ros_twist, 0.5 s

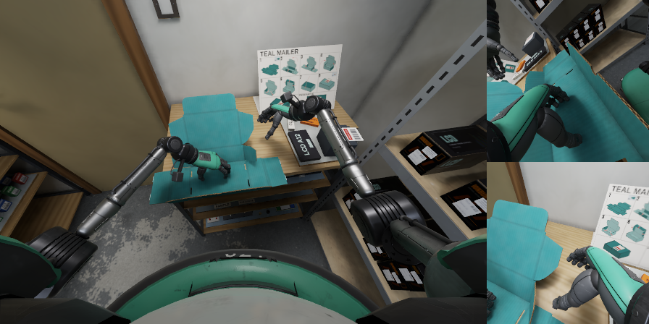R 591 -85 946, -11 53 -84, 98 22 1, 83, tips 15 -2 125, 21 96 125, 4 96 125, -12 97 121, -27 94 107. L 426 115 837, 0 1 -100, -18 98 1, 77, tips 15 -2 124, 21 -90 125, 3 -98 124, -13 -91 122, -27 -93 108. Base. Head 0 53. Camera 85 -1 1410, 59 0 -81, 0 -100 0

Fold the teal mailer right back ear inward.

right_twist: {linear: {x: -0.034, y: 0.106, z: 0.018}, angular: {x: 0.11, y: 0.03, z: -0.01}}
right_gripper: {position: 0.083}
right_thumb: {thumb_x: 0.000, thumb_y: 0.000, thumb_z: 0.000}
right_index: {index_x: 0.000, index_y: 0.000, index_z: 0.000}
right_middle: {middle_x: 0.000, middle_y: 0.000, middle_z: 0.000}
right_ring: {ring_x: 0.000, ring_y: 0.000, ring_z: 0.000}
right_little: {little_x: 0.000, little_y: 0.000, little_z: 0.000}
left_twist: {linear: {x: 0.000, y: 0.000, z: -0.001}, angular: {x: 0.00, y: 0.00, z: 0.00}}
left_gripper: {position: 0.071}
left_thumb: {thumb_x: 0.000, thumb_y: 0.000, thumb_z: 0.000}
left_index: {index_x: 0.000, index_y: -0.002, index_z: 0.002}
left_middle: {middle_x: 0.001, middle_y: 0.011, middle_z: 0.000}
left_ring: {ring_x: 0.000, ring_y: 0.000, ring_z: 0.000}
left_little: {little_x: 0.000, little_y: 0.000, little_z: 0.000}
cmd_vel: {linear: {x: 0.000, y: 0.000}, angular: {z: 0.000}}
head: {pan: 0.00, tilt: 0.00}
